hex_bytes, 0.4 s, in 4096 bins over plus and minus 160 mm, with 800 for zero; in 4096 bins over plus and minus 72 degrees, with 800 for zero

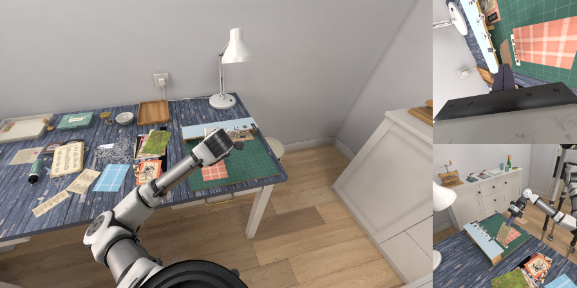R -27 504 518, -15 70 70, 14 72 -69, 0. Camera 1381, 0 70 72, 100 0 0

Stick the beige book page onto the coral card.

83982282C7BA80D801FFF
